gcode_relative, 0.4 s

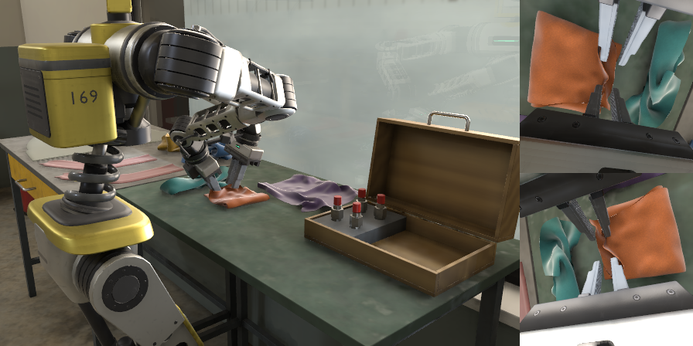R 353 196 795, 50 21 -84, -2 -97 -26, 18. L 418 197 793, -26 20 -94, 1 98 20, 18. Base. Camera -343 -896 1207, 59 76 -28, 78 -62 -1

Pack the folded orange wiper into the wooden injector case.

T1 G91 G1 X-0.4 Y4.9 Z15.4 A0.5 B0.0 C-0.1 S22.0
T2 G91 G1 X2.1 Y8.5 Z25.5 A0.0 B0.0 C0.0 S23.5
